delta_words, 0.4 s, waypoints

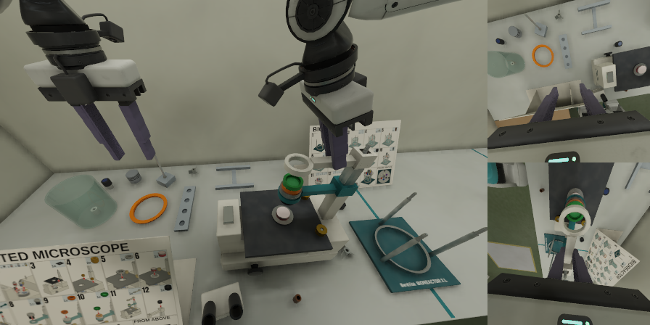R 192 222 258, 42 91 3, -9 0 100, 19. L -233 215 269, -1 100 0, 100 1 3, 55. Base. Head 2 42. Camera 1364, 0 67 74, 100 0 0

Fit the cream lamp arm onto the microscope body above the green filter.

R down 8 tipleft 1 close 19 L right 1 away 1 tipaway 0 B500500500 E498500
